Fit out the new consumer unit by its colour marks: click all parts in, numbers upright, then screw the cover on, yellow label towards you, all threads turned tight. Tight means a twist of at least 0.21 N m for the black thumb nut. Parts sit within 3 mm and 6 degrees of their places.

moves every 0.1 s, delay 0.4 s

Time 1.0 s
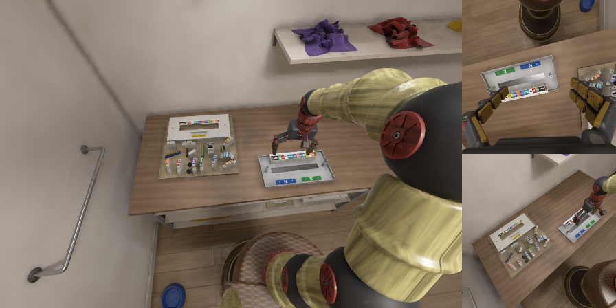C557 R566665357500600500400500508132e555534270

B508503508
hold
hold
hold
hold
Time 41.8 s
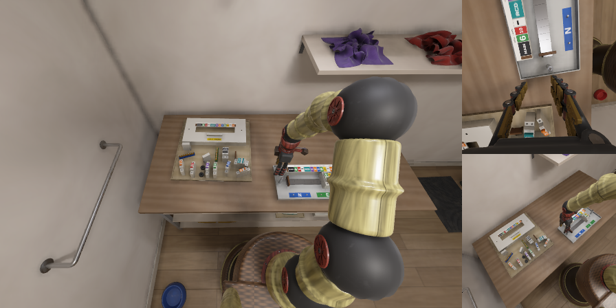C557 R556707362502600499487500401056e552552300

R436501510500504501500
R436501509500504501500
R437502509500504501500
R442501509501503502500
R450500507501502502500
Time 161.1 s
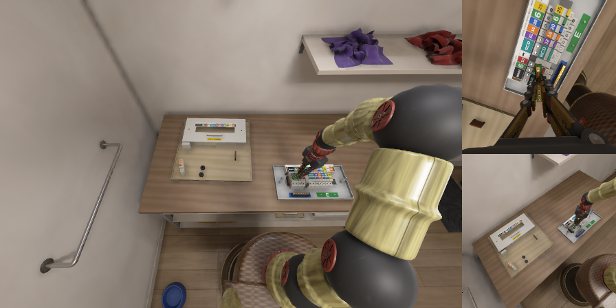C557 R592701349498600501539501408008e567548290

R549535480499514499500
R535532485499510499500
R522522491500507498500
R509510495
hold
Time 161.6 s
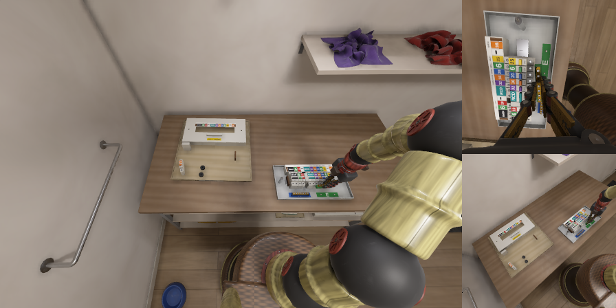C557 R624711336498600500507500400008e588555290

hold
hold
hold
hold
hold
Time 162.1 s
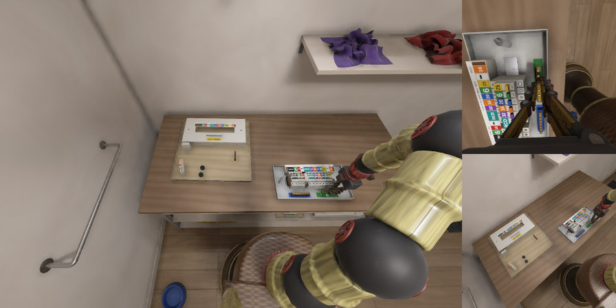C557 R630718333500600500501500400008e593559291

R498498499
hold
hold
hold
R499499499
R499500499
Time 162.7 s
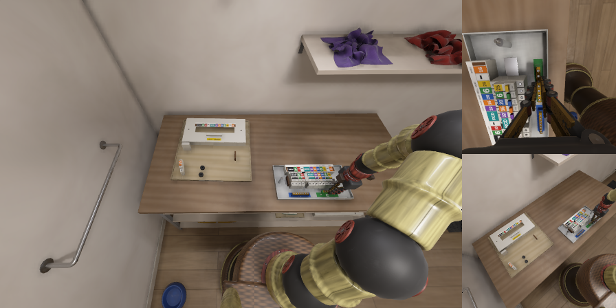C557 R630718334500600500501500400008e592559291

R499507499
R499514499
R499517499
R499513500
R499511499
R499511499
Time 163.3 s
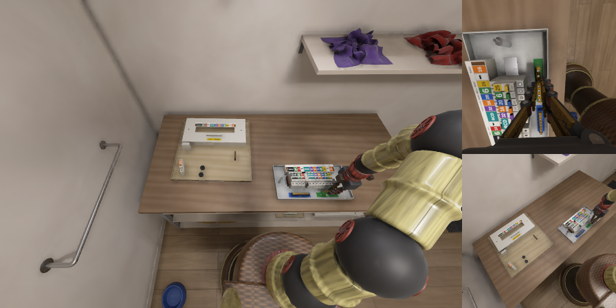C557 R630719334500600500501500400008e593560292

R499511499
R499514499
hold
R499513499
R499504499
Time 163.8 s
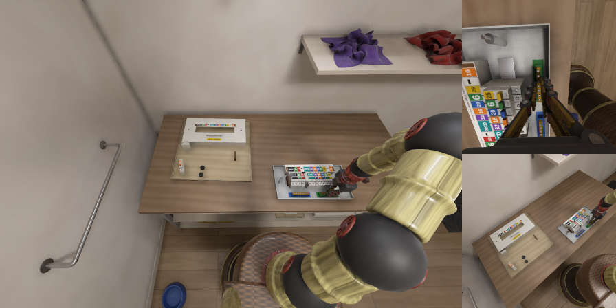C557 R630726334500600500501500400008e596565295

R499496499
R499494499
R499493499
hold
hold
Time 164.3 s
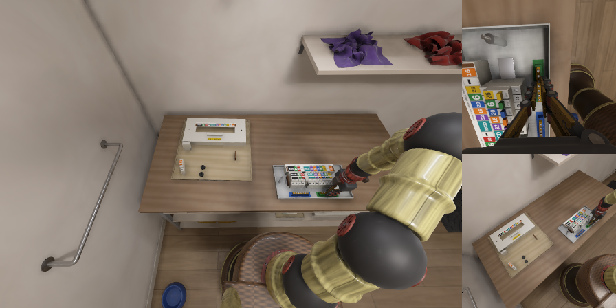C557 R630726335500600500501500400008e596565296

R499493499500500500510
R499493499500500500506
hold
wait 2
R498498498
hold
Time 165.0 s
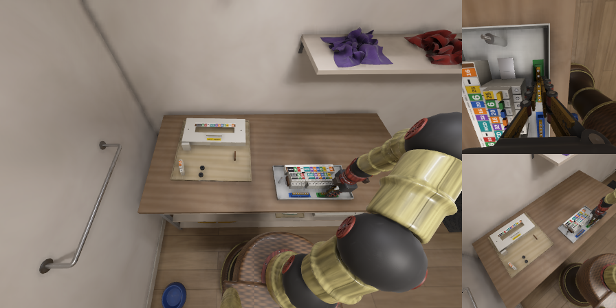C557 R629726333500600500501500400008e595564294

hold
hold
hold
hold
hold
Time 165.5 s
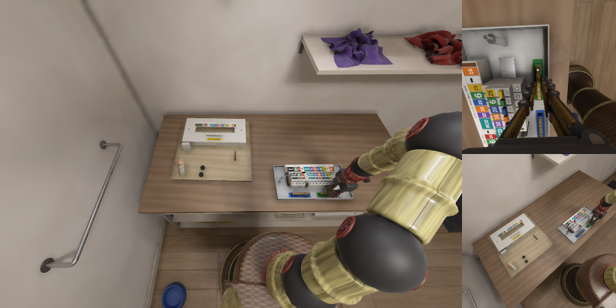C557 R630725334500600500501500400014e595564294

hold
R497489500500501499500
R493478502500503499500
R482462508500506500500
R469455513500511501500
R455461520500516500500
R444474525500520500500
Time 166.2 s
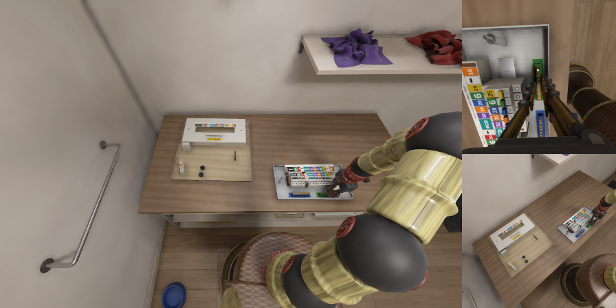C557 R629724333500600500501500400014e594563293

R438488528499522501500
R438495530500523501500
R437499530500524501500
R437499529501524501500
R437499529501524501500
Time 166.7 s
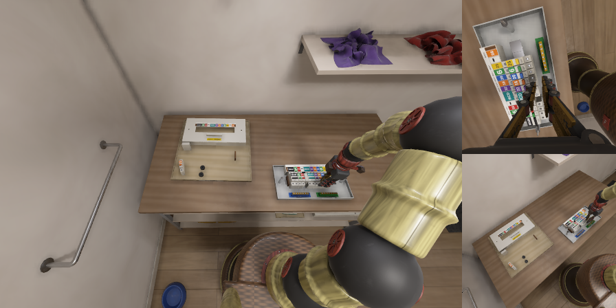C557 R613706342501600500479500402014e579551290

R437499529501523501500
R436499529500523502500
R437499529500523502500
R437502529500524501500
R437504530501524501500
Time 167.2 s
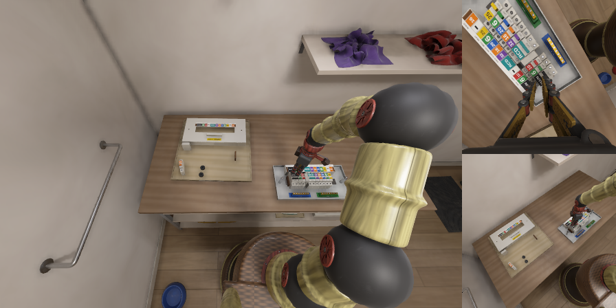C557 R581705357501600500441501419014e564551296

R437509529501524501500
R438512529501523501500
R438516530501523501500
R439518530501523502500
R443517526501522502500
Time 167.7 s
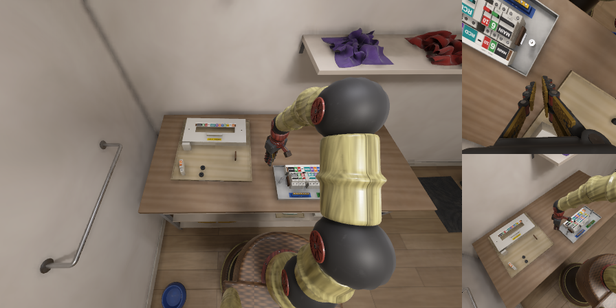C557 R546707374501600499411501454014e546557307

R451513523501519501500
R464508516501514501500
R478505510501509501500
R490501504
Re496504509
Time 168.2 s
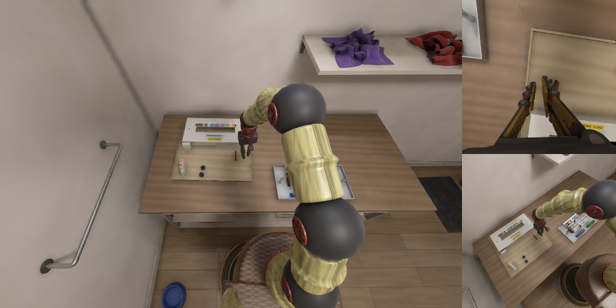C557 R519715387501600499401501488014e533567316

R501499499500500501500
hold
hold
hold
hold
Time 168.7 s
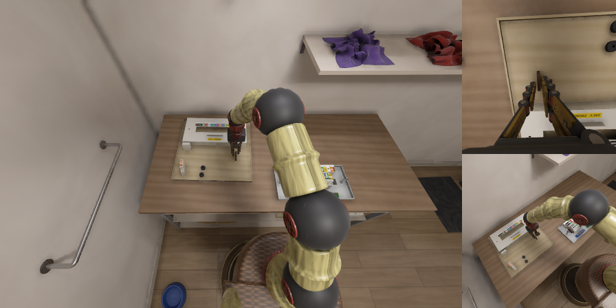C557 R508717392501600500400501502014e527572320

hold
R501498498
hold
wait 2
R501502499
R501507500
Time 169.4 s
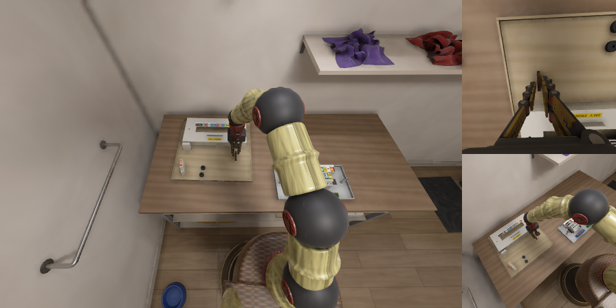C557 R508718392500600500400500502014e527572320

R501513500
R501516501
R501515500
R501510499
R501504499
hold
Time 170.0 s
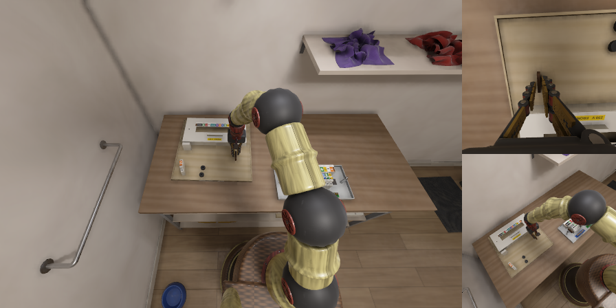C557 R508721393500600500400500502014e527574322

R501498499
hold
R501499499500500500486
hold
hold
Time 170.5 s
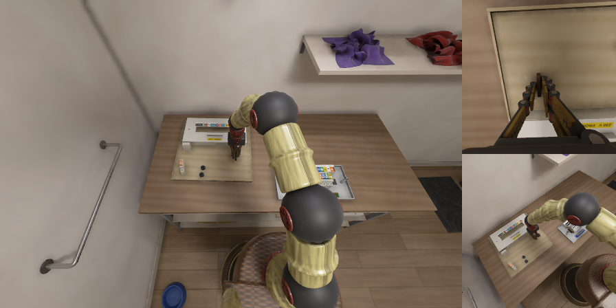C557 R508726393500600500400500502014e526577324

hold
hold
hold
hold
hold
hold
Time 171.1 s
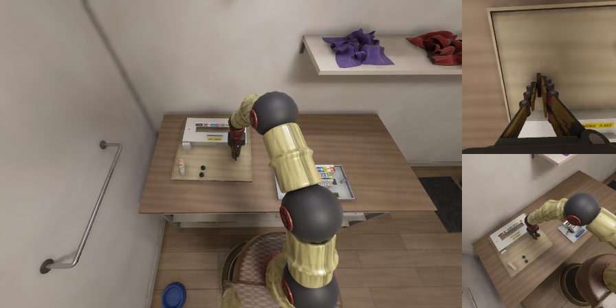C557 R508726393500600500400500502008e526578324

hold
hold
hold
R507488496500504500500
R516477494500510500500
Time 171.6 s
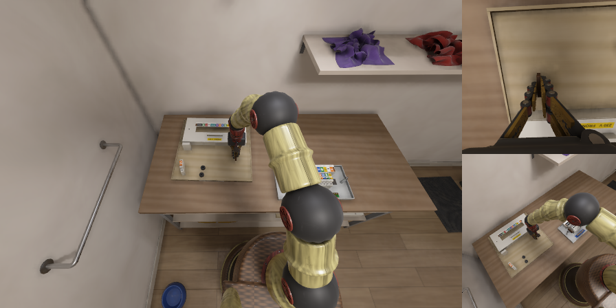C557 R508726393500600500400500502007e526578324

R532461489501520501500
R546453485500529500500
R558451482500536500500
R564459480499541500500
R566474479499543500500
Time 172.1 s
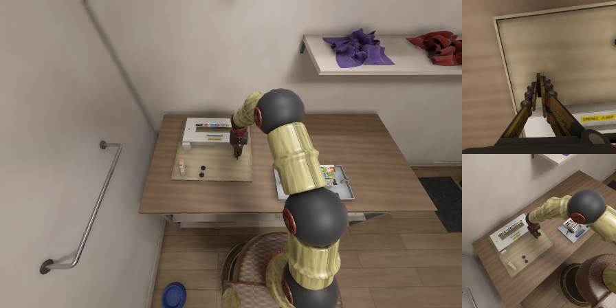C557 R512721391500600500401500512007e529574322

R566488479498543499500
R566497479498543499500
R567499479499543499500
R567499479499543499500
R567499478499543499500
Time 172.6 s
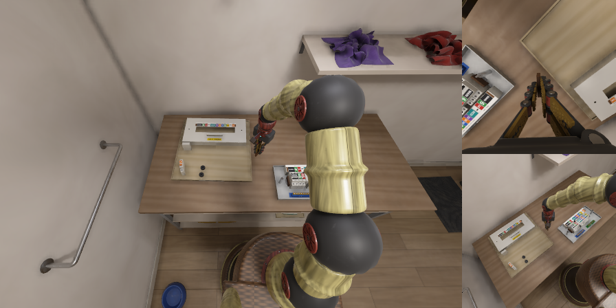C557 R545702382499600501436499577007e547556308

R567499479500543499500
R567500479500543499500
R567499479499543499500
R566499479499543499500
R566499479499543499500
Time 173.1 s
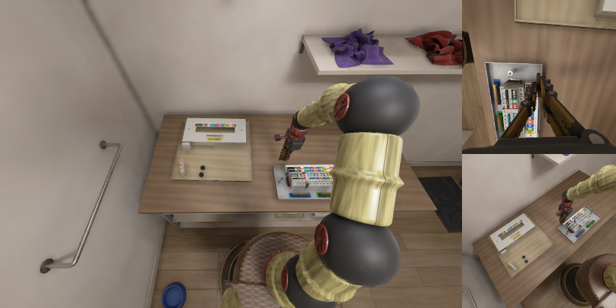C557 R575701373499600500499500600007e560554303

R566499479499543499500
R567499479499543499500
R566500480499543498500
R561504481499540498500
R554510483500536499500
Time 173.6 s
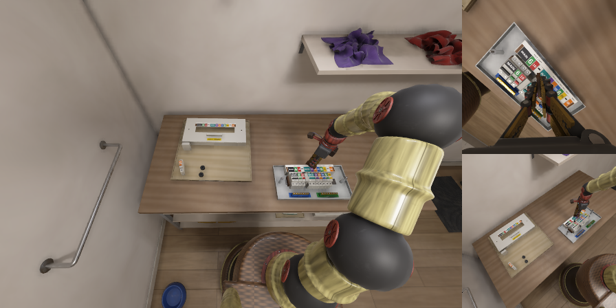C557 R608702362499600500568501573007e576554298

R540524487500527499500
R527534491500518499500
R513533496500509498500
R504523498
R499511499500500499500
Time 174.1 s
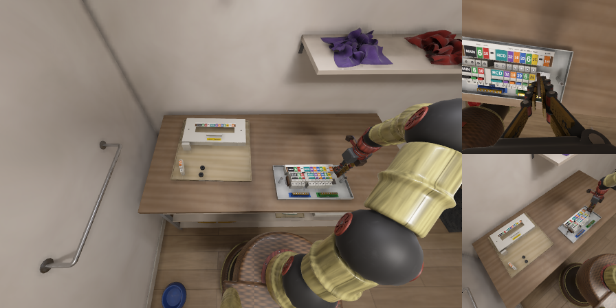C557 R639705353499600500599501512007e591558296

hold
hold
hold
hold
hold
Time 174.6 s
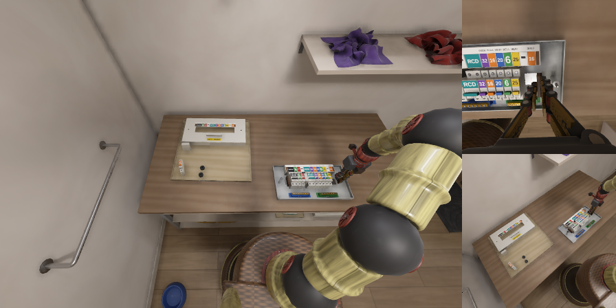C557 R644717352500600500600500501007e599567299

R498498500
R497498500
hold
hold
hold
R499499499
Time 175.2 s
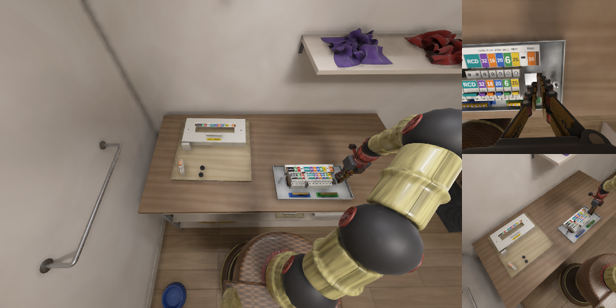C557 R644717352500600500600500501007e599567300

R499501498501500500500
R499508498
R499514499
R499516499
R500514500500500499500
R499512499
